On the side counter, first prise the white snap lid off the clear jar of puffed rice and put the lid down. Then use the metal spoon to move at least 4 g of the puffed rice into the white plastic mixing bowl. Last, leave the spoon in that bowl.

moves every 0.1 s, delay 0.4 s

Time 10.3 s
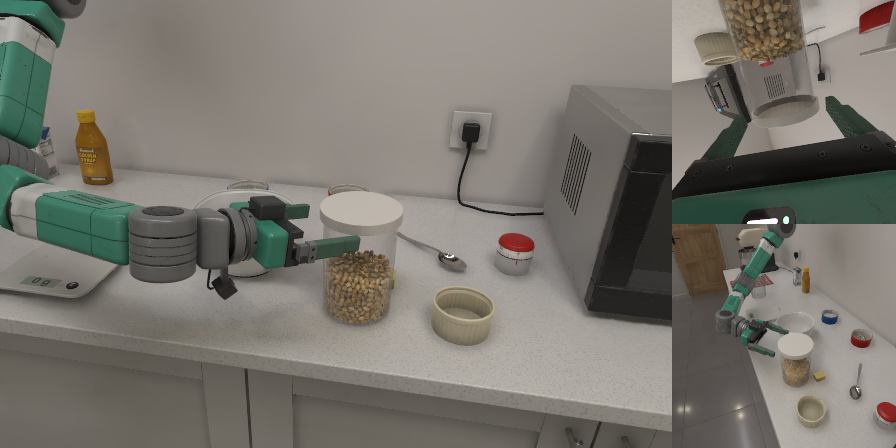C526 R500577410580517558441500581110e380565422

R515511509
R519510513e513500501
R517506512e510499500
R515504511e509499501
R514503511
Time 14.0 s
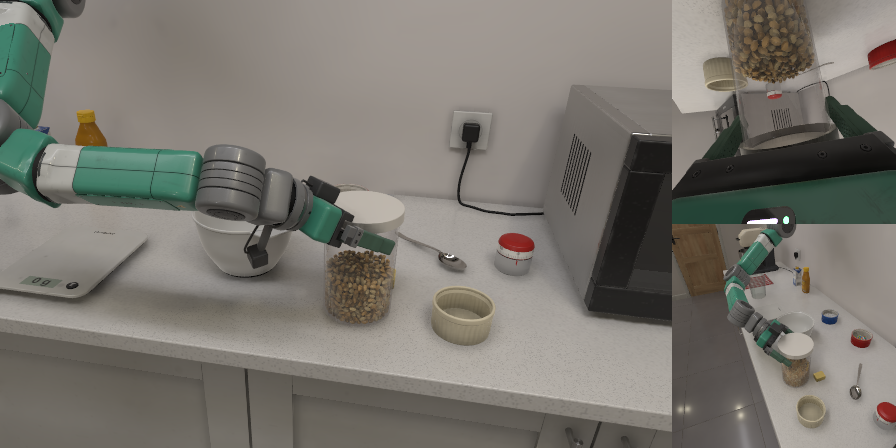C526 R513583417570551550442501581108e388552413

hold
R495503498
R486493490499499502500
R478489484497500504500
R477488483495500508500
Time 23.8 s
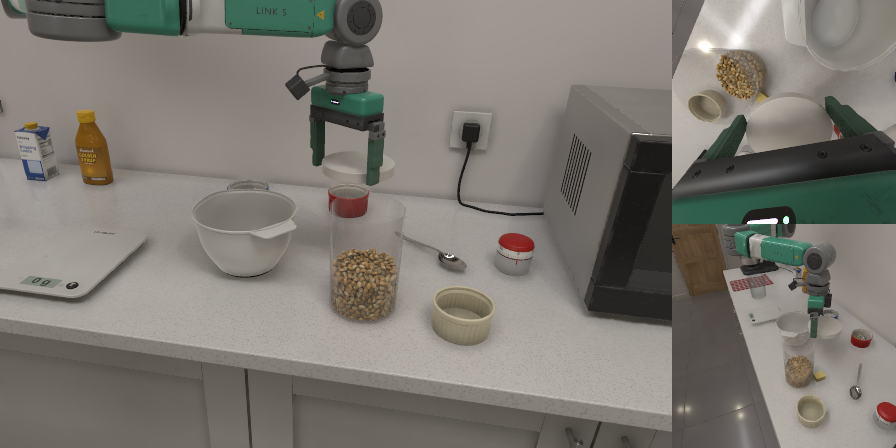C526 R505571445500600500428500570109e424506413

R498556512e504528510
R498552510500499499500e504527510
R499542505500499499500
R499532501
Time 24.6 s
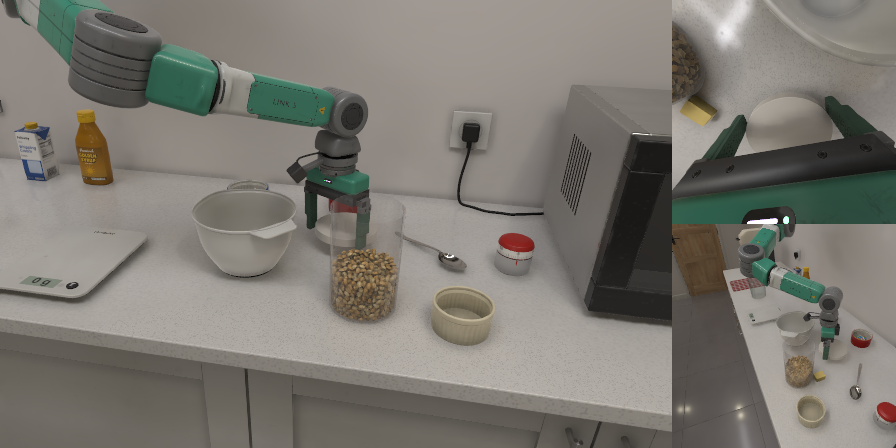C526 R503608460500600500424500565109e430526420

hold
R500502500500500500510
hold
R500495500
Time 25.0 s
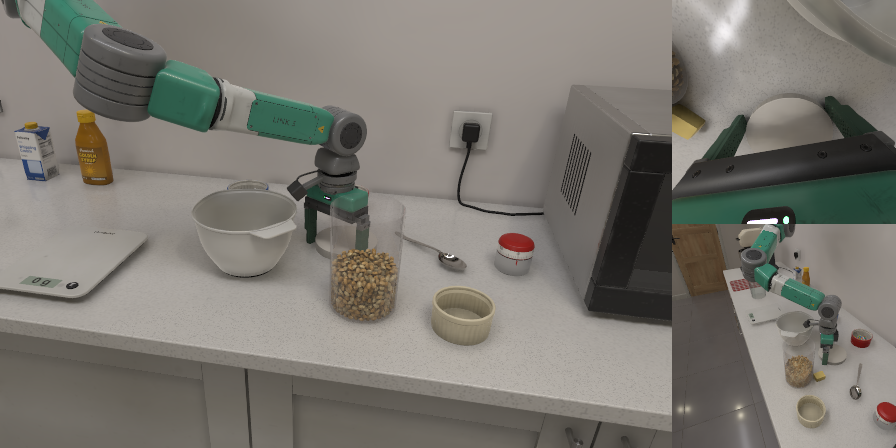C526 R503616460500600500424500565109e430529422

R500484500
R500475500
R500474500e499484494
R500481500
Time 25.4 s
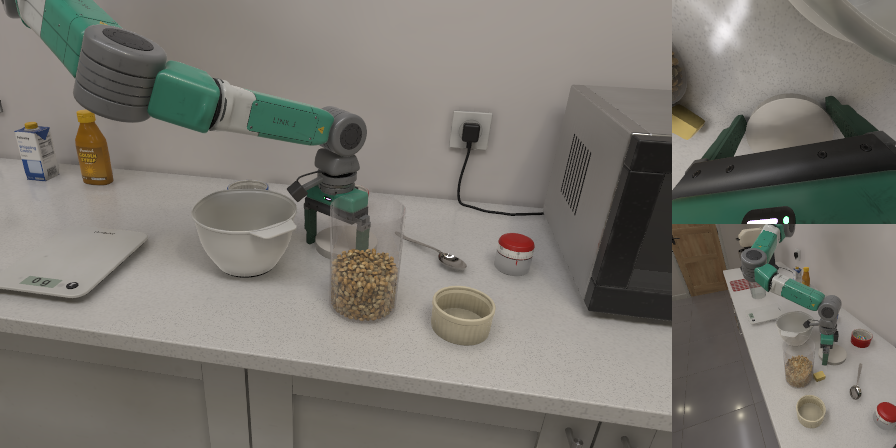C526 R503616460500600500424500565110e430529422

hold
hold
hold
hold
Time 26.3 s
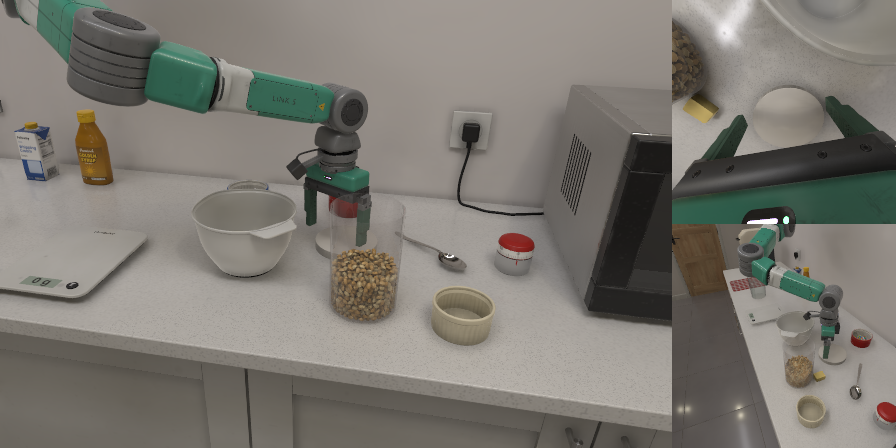C526 R502606461500600500424500565110e430524420

R520491505494481502500
R520491504494481502500
R519491504493480502500e519488520
R519492504493480502500e519489521
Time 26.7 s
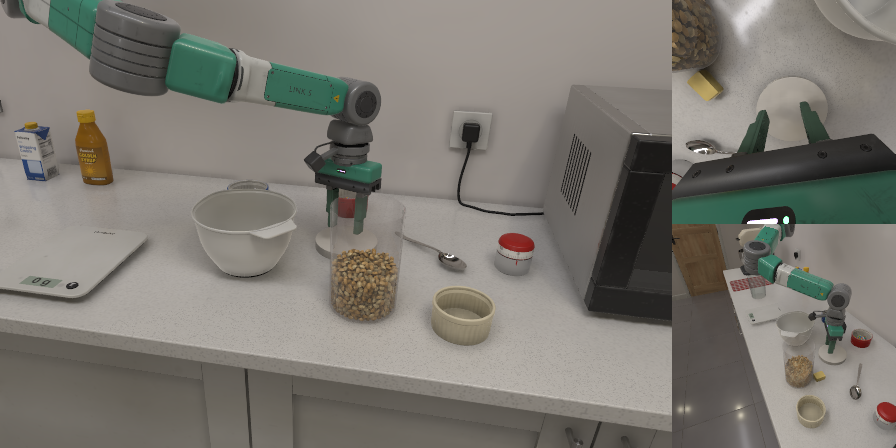C526 R508604462498600494413502549044e435522424

R520492504493481502500e517490521
R521495505494481501500e516494521
R521497505494481500500
R521501505493480499500
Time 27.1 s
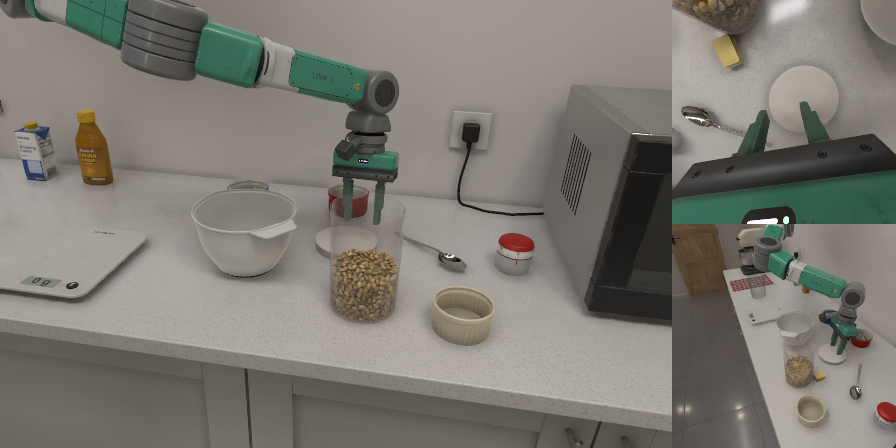C526 R516600463498599485403502524044e443518431

R521504505493481499500
R521505505493481498500
R521505505494481498500
R521505505494480498500
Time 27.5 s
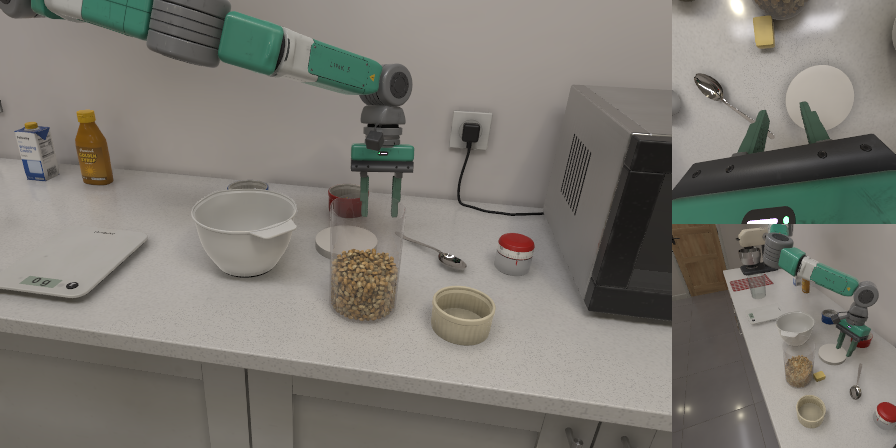C526 R524599465501597476400501498044e449515439

R522505506494481498500
R522505505494481497500
R519504505494483497500
R515504504495486498500e504499510
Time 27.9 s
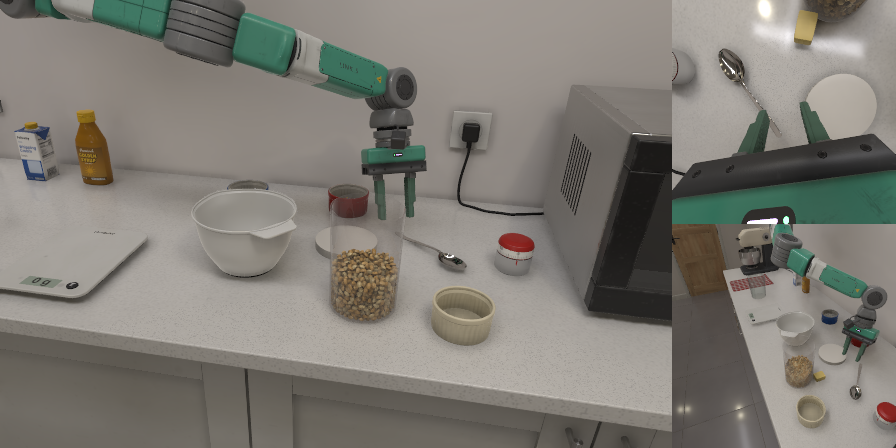C526 R532601467510595469404501472044e453516446

R511502503497490499500
R506501501498495499500
hold
hold
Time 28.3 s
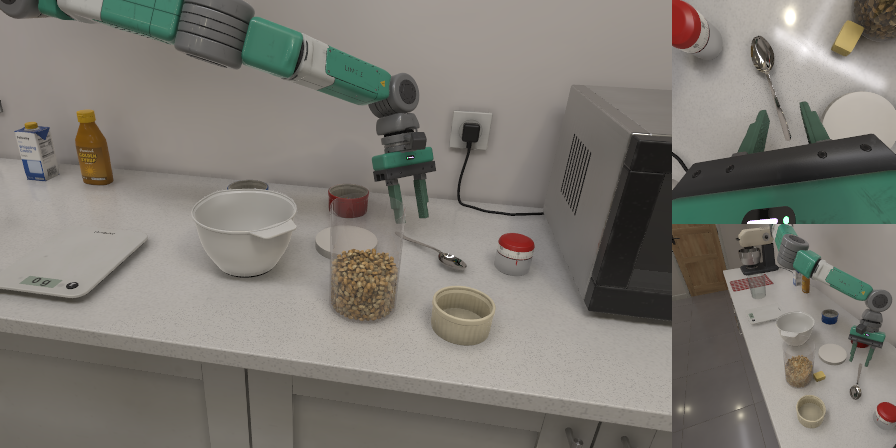C526 R540602469521592465414500450044e456518452

hold
hold
R501511501500501500486
R501521502
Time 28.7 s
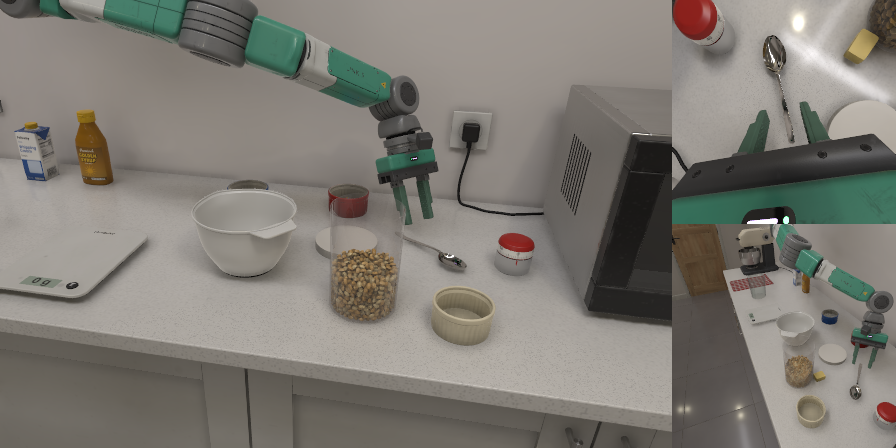C526 R542603469524590465417500444044e457517454

R501526502
R501522501500501500500
R501519500
R500515501
R499510501
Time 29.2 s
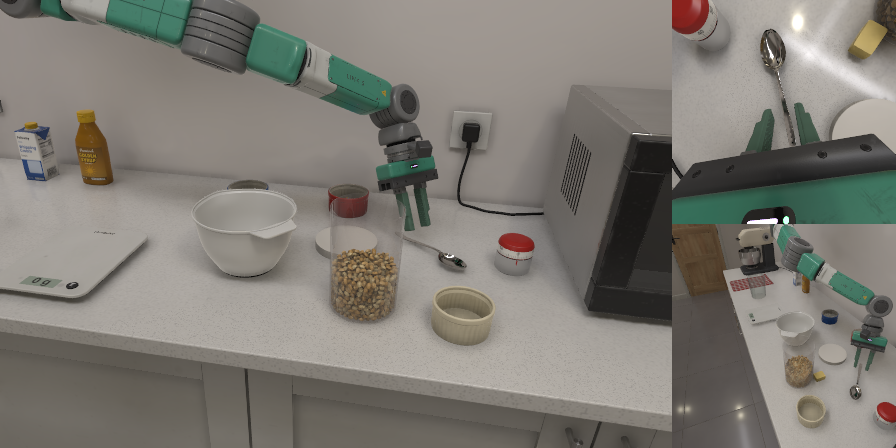C526 R542608470523591464417500445030e457520456

hold
R500501499
hold
hold
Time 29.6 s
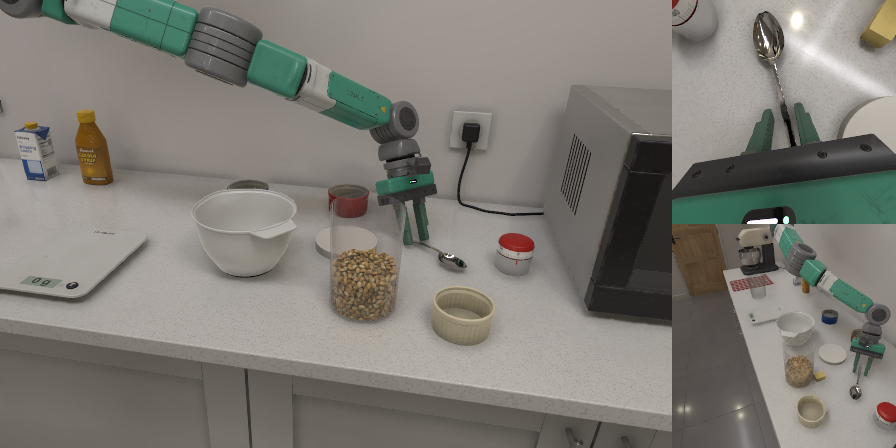C526 R542615470523591464416500446030e457525459

R500501499500500500470
hold
hold
hold
hold
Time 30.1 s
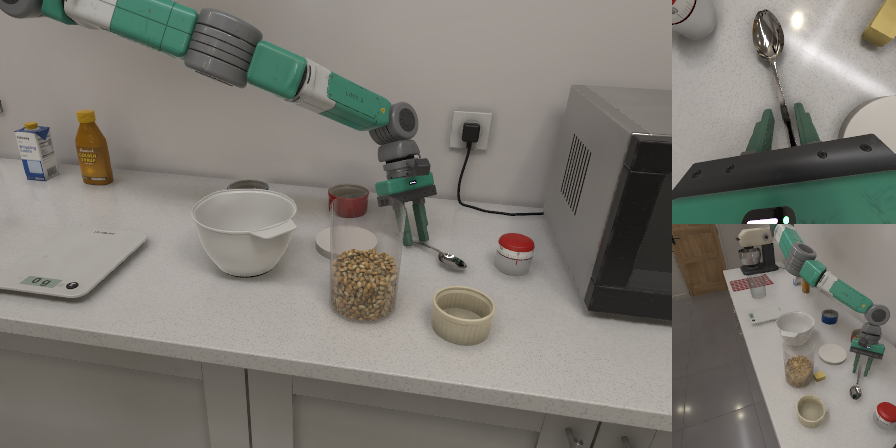C526 R543615470523591464416500446028e457526459

hold
R501488500501501500500
R502474501502502501500e504483495
R504456501503504502500
R503447502505506503500
R501441499507509504500
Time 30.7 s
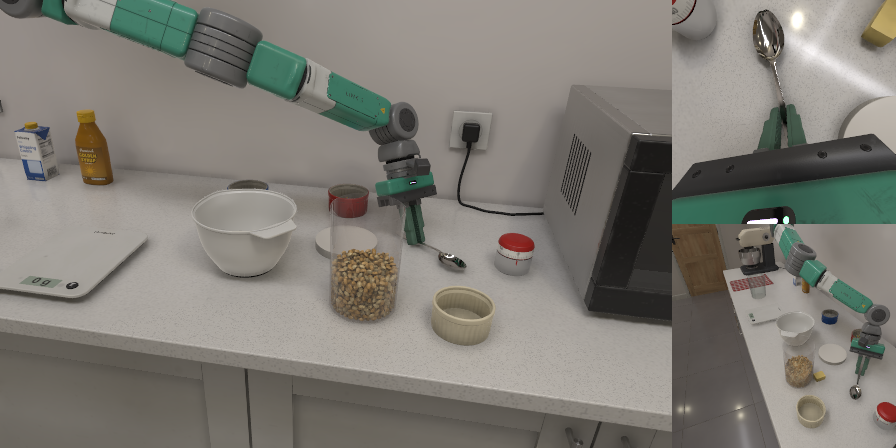C526 R542615470523591464416500446010e457526459

R500440497510511505500e499470490
R498440496511512505500e500471491
R498439495512512505500e499471492
R496441494513513506500
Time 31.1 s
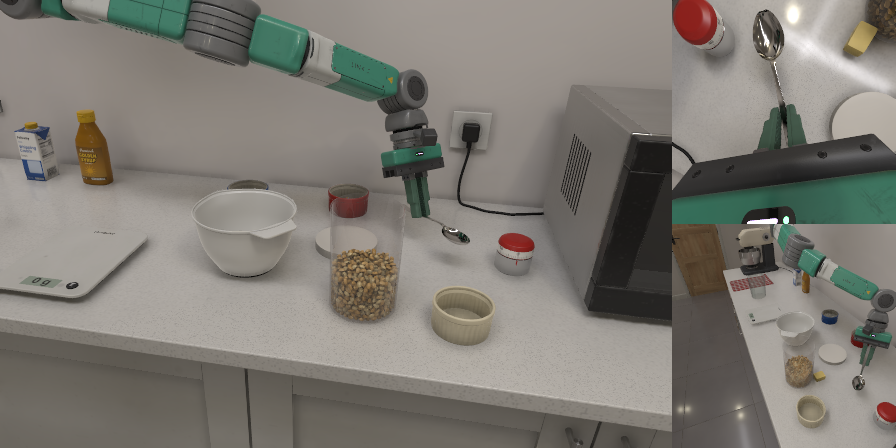C526 R543598470519593468413501451010e458517456

R496443493514514506500
R494453489515514505500
R493463487516514503500
R492470485516514502500
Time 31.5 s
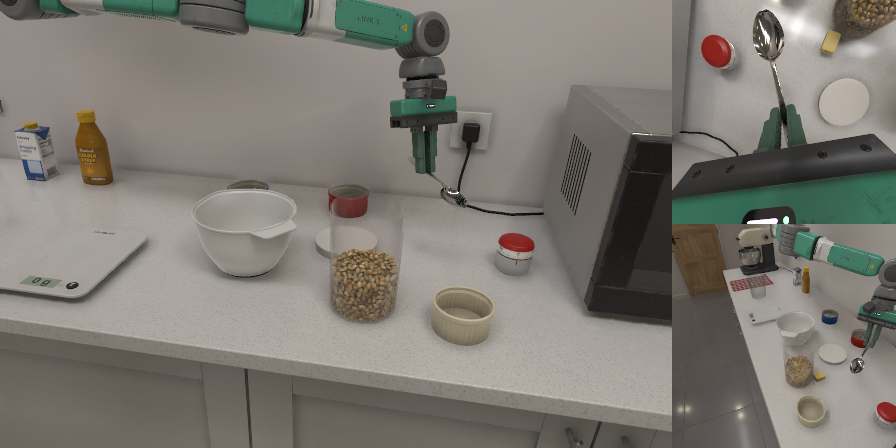C526 R543575469509598480406501465010e457506452

R492473484516514502500e488491480
R492474484516513502500
R492475484516513501500
R491477482517514501500
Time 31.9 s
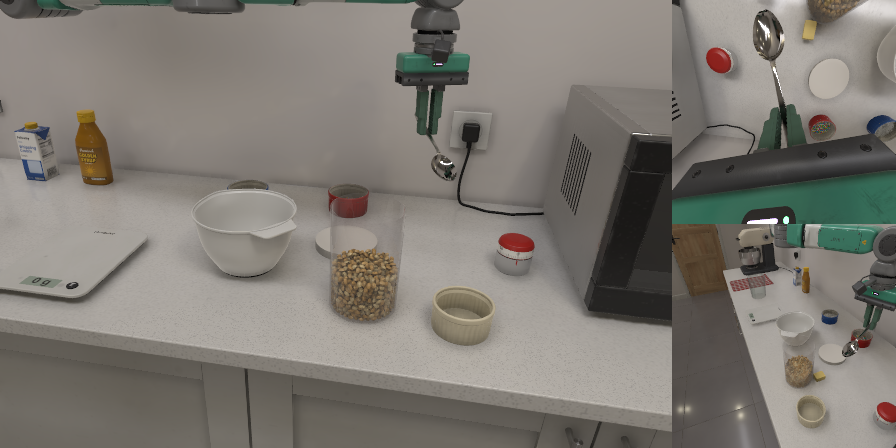C526 R541559465502600497402501481010e455500448

R488481479516514500500
R485486475516514499500
R482491473516514497500
R481493471516514496500
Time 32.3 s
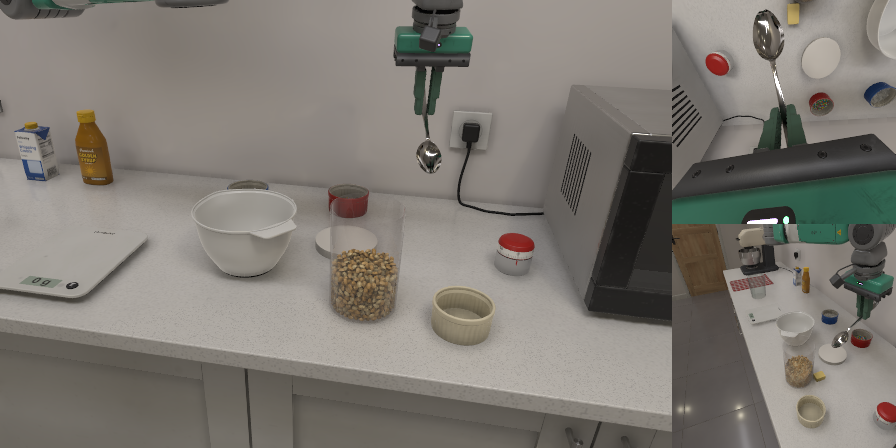C526 R537547459502598521400502503010e451497440

R480494470515514496500e461516462
R481494471515514497500e461513467
R482495473514513497500e465515473
R486496478511510497500e471514480
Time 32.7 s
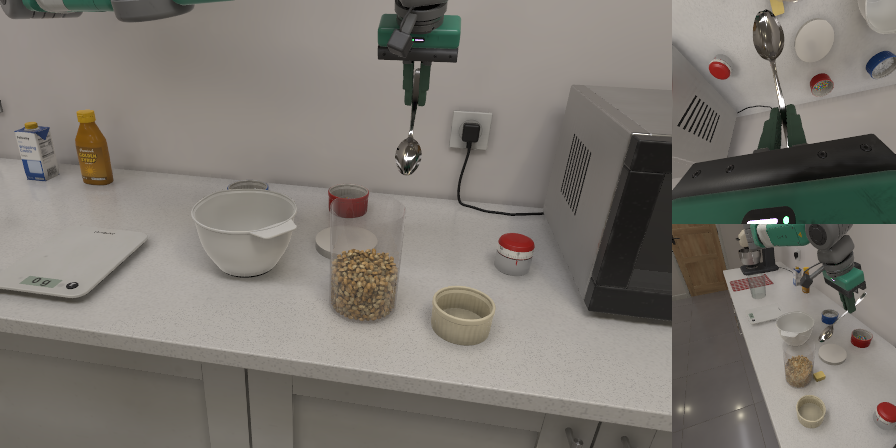C526 R531542449511591540403502522010e441500427

R490496484508507498500
R495500492504504499500
hold
hold
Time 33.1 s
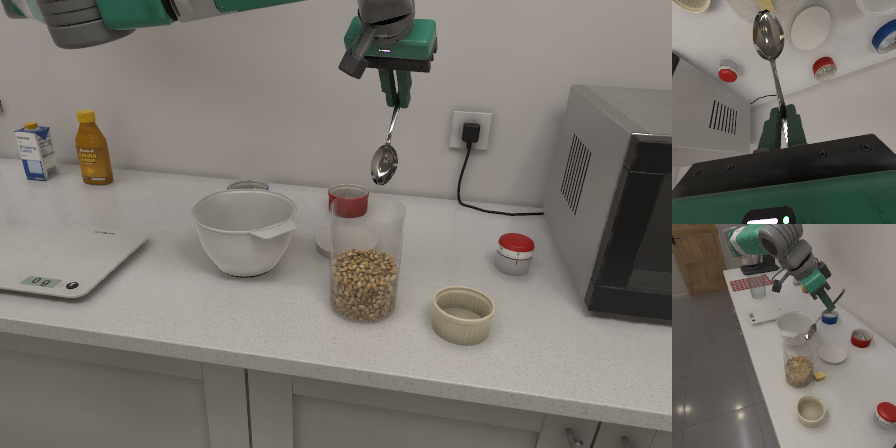C526 R524540439522582552408501538010e426506414

hold
R500500499
R499506498501500500500
R498517495504500498500
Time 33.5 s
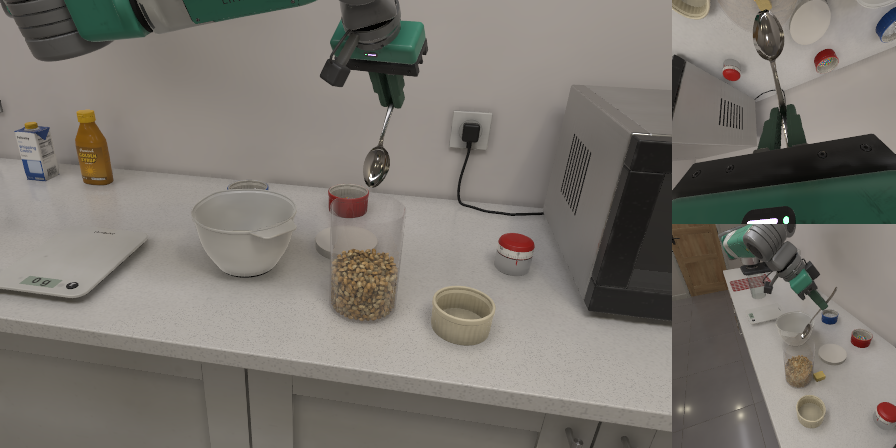C526 R522539435528578556410500544010e420509410

R496532492508500496500
R494545489511500495500
R494552487512500495500e489541503
R494554487512500495500e491539506
R494550487509500495500e494532507
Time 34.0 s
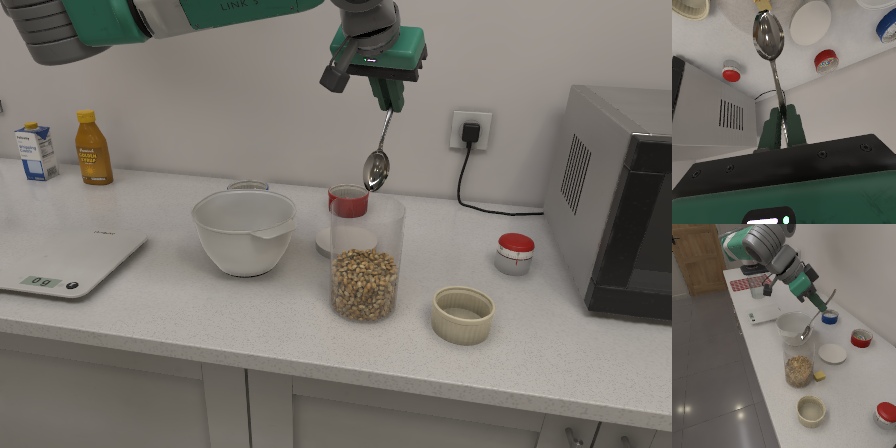C526 R522542434529576558410500544010e420511410

R494547489506500497500e497527508
R496538491500500500500e500516507
R498528494494500503500e502505503
R499519496490500504500e501496499
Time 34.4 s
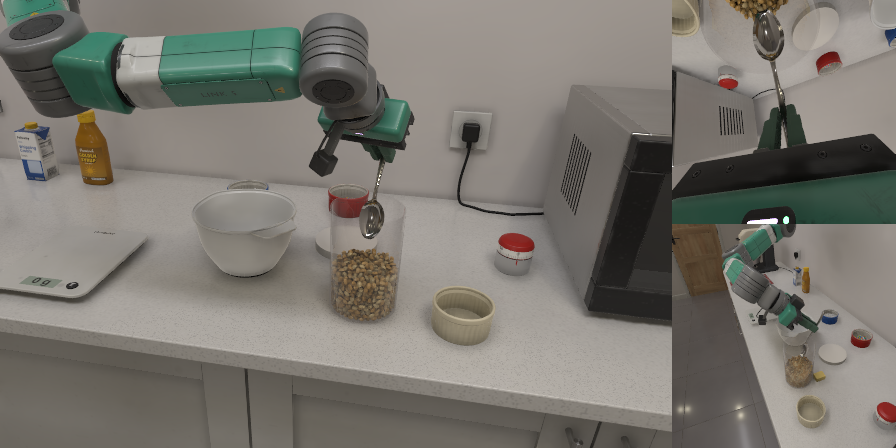C526 R520558431533566568410500544010e416527411

R499515497489500505500
R498512496489500505500
R498507496490501505500
R498503496491500504500
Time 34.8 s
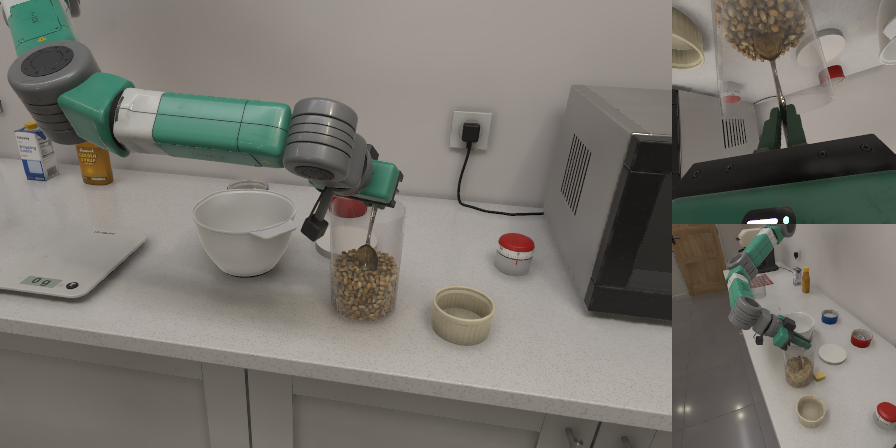C526 R517575427535561571410500544010e416534414

R499500497491500504500
R500496499491500504500
R502492503490500505500
R502489505489500505500
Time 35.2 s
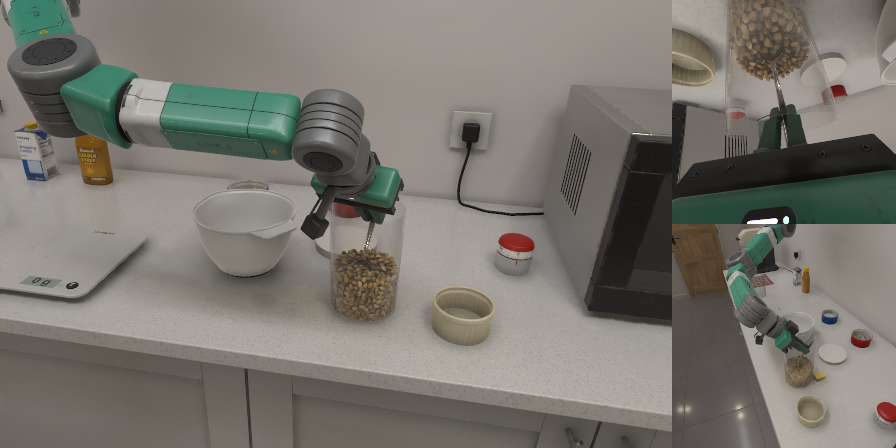C526 R517580425530572562410500544010e416532413

R504486507489500505500
R504485508489500506500
R504486509488500506500e513474502
R505489509487500506500
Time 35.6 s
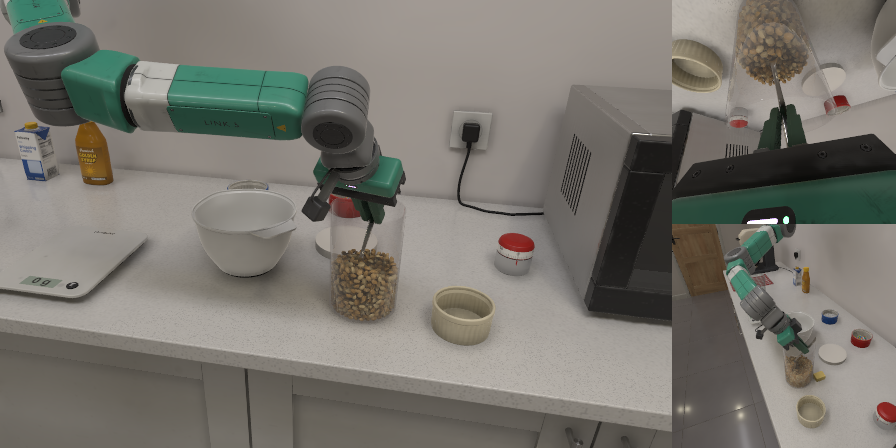C526 R517580425526582551410500544010e417527412

R504493510485500507500
R505496512484500508500
R505497512483500508500
R505499511483499508500
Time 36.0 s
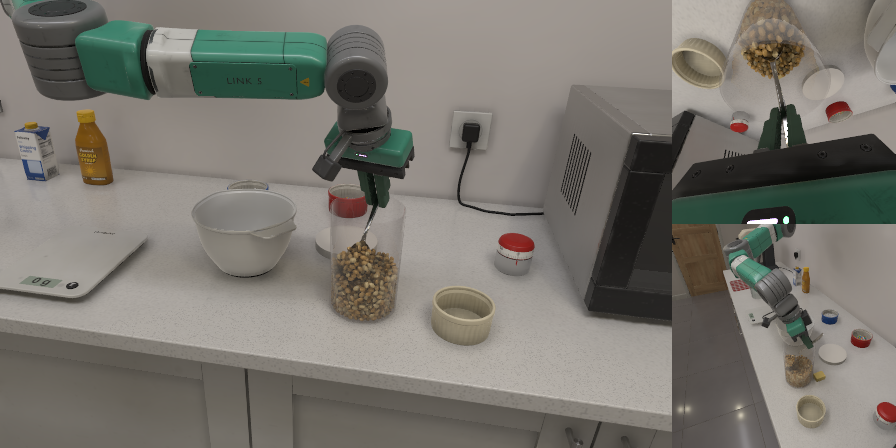C526 R518574428519591538410500545010e421519412

R505500510482499509500
R506500510482500509500
R506499511481500509500
R505496512481500508500
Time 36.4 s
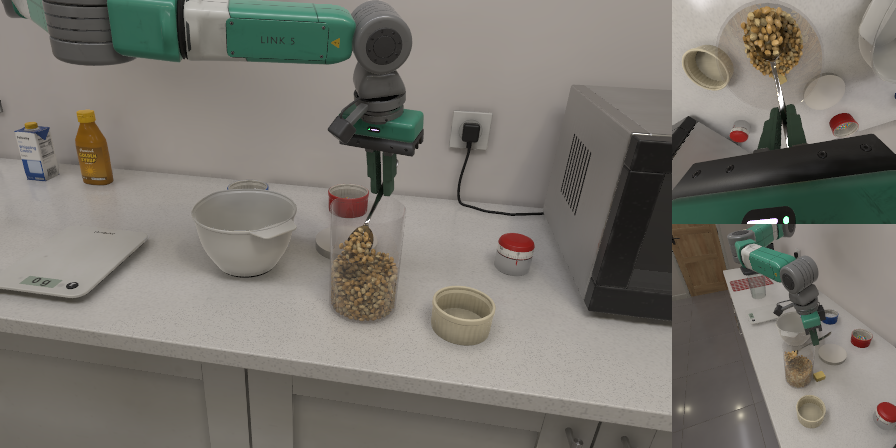C526 R520572431511597521410500545010e428511416

R505489512482500508500
R505484510485500507500e524484530
R505482508488500506500e517483526
R503486506492500504500e512490518
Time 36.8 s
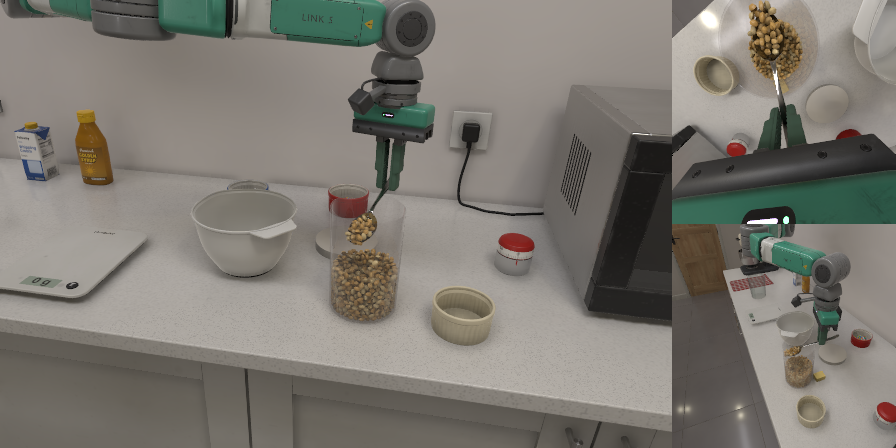C526 R522572436497600495410500544010e439506425

Re505497508
hold
hold
hold
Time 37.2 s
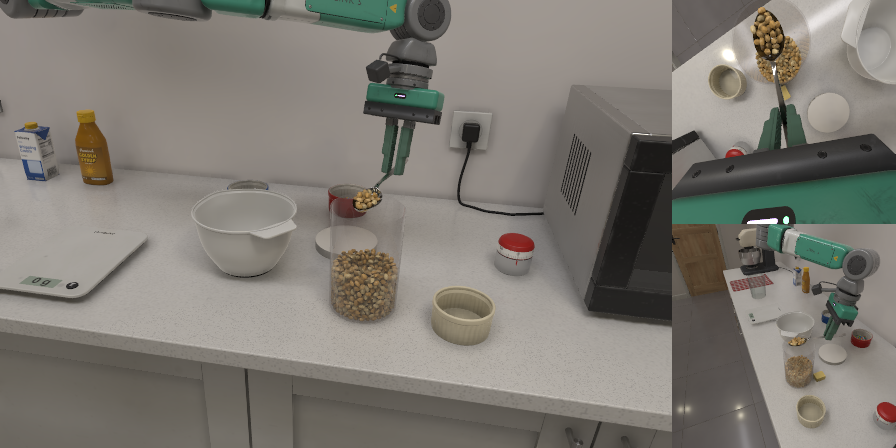C526 R524567440487596474410500544010e448500436

hold
R489501506
R477501513
R464502519e481492475
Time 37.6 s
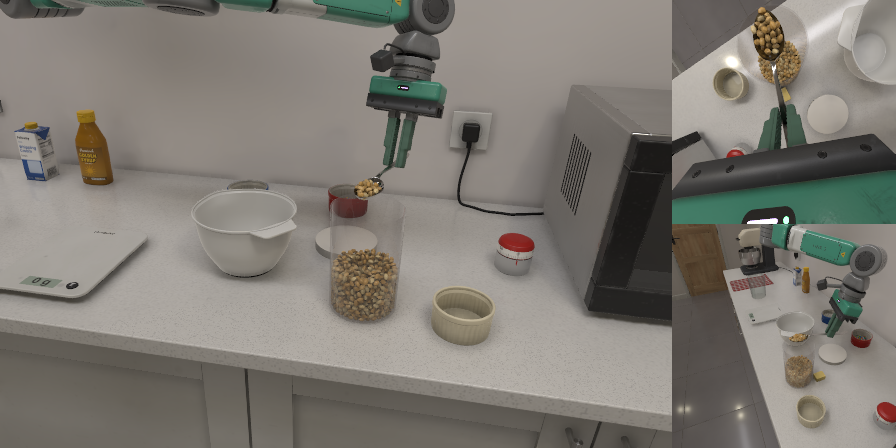C526 R524566440486595471410500544010e449499438

R457502524501500500500e479491474
R452503527e477494474
R450504528502500500500e479497477
R450505528504501500500e477498477
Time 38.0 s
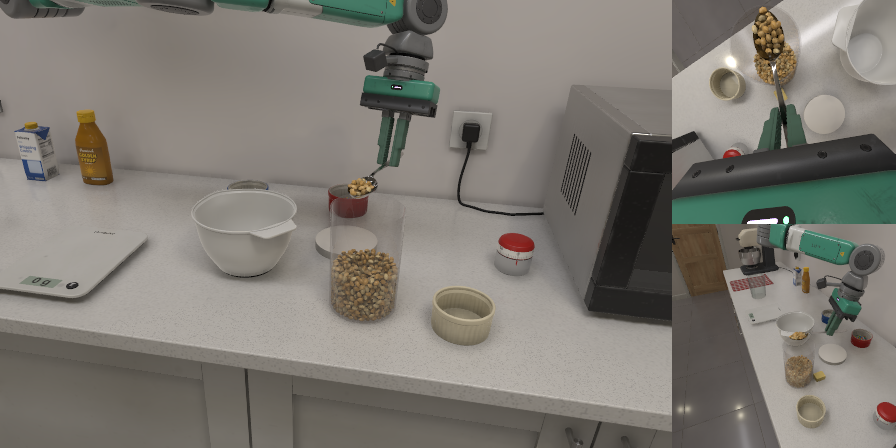C526 R521566443486595471410500544010e447498435

R451506527507501498500
R451508527511500496500
R451510526515500494500
R456510522518500493500e455517467
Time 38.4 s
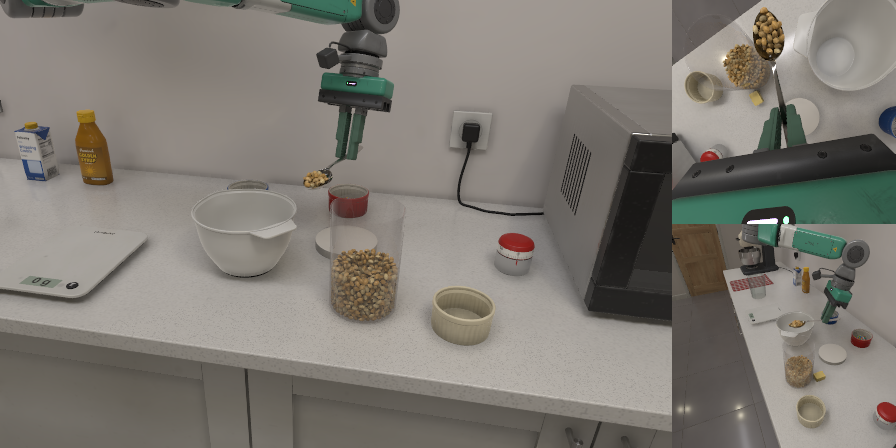C526 R506567451487595471410501544010e438496425

R463508517520500492500
R474505507520500492500
R484502498520500492500
R491500492519500492500
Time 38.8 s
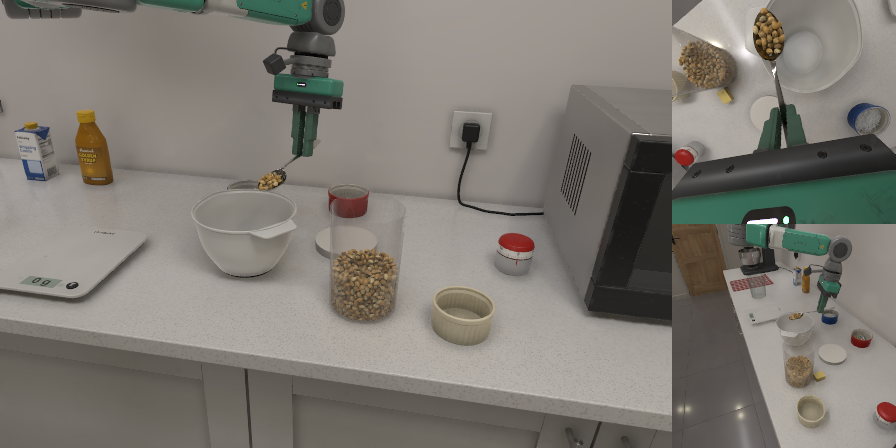C526 R485570464493598483410501544010e427498415

R494499490519500491500
R495498489519500491500e448528490
R495498488519500491500e448529494
R494497489519500491500e451530499
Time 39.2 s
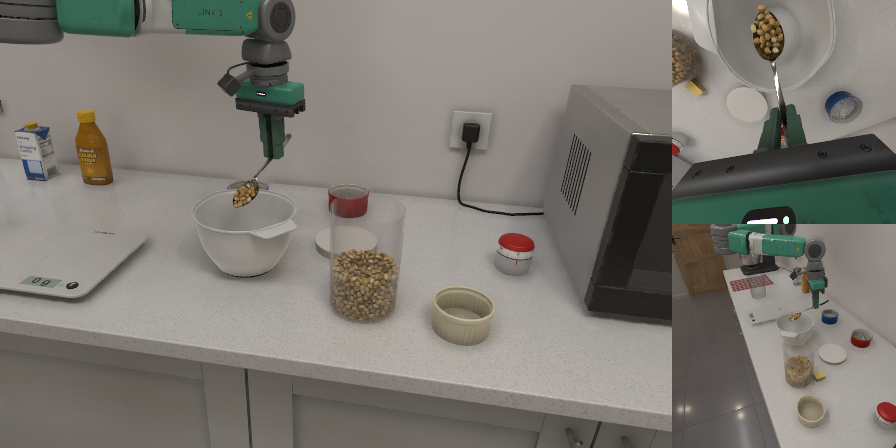C526 R474572468503600506410500544010e407507404

R494498488518500491500e455533503
R495496488518500491500e459532506
R496497489517501492500
R496497492513501494500
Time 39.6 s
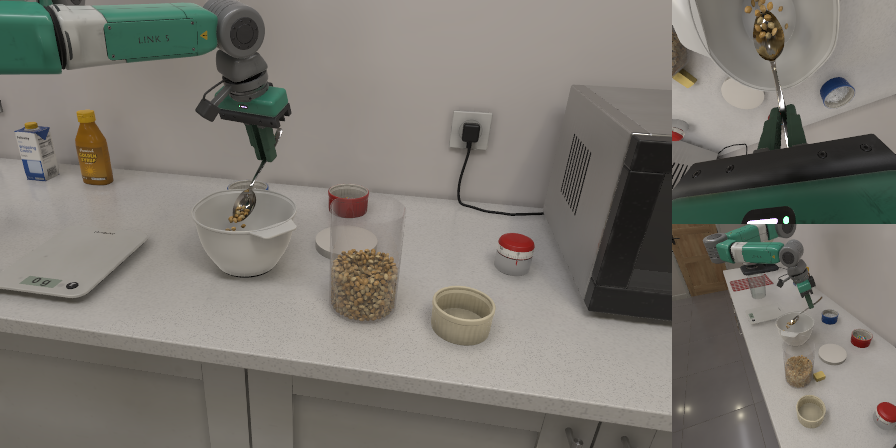C526 R471571463516593534410500544010e387518400

R497498494509500496500
R499499497505500498500
R500500498502500499500
hold
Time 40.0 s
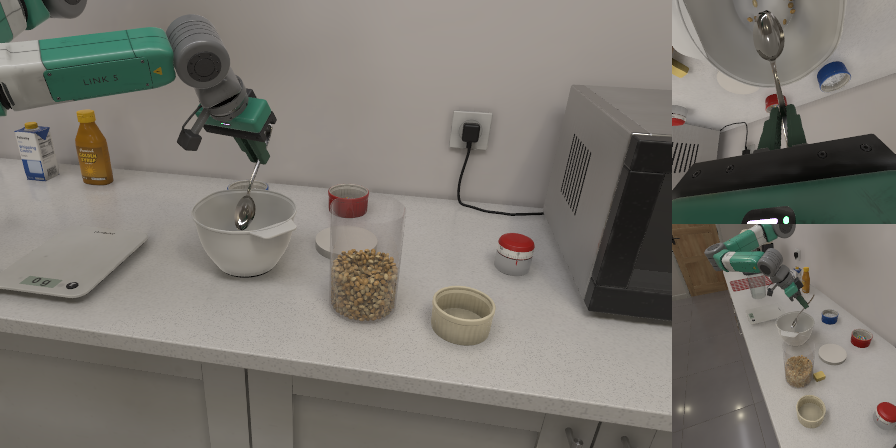C526 R469570459527579555410500544010e371531402

hold
hold
hold
R506488500
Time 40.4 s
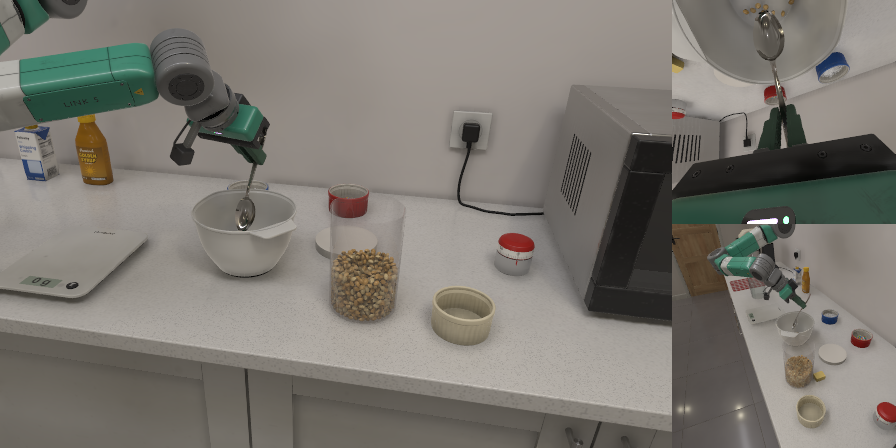C526 R468570457530573561411500545010e366536404

R512476498
R520461496499500501500e524475491
R524454495498500501500e530468490
R529450493e535465492
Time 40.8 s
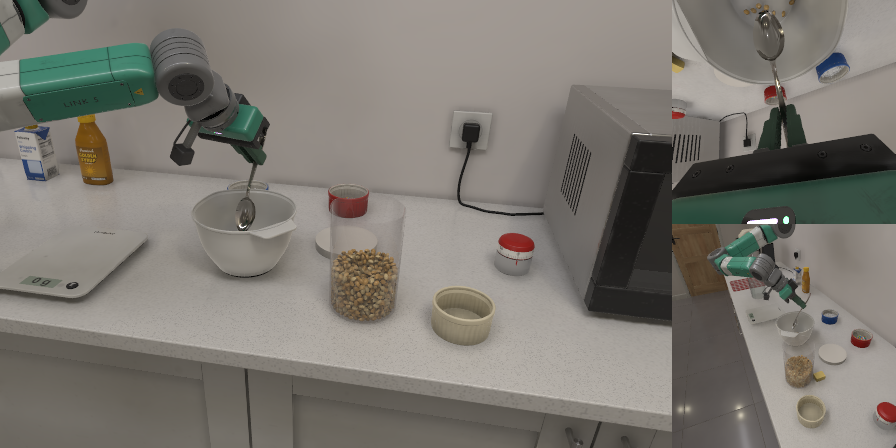C526 R469570457530573561410500545010e366535404

R534453491498500500500e536469495
R541464485e543474500
R549476481499500501500e547479504
R553487477499500501500e548484508
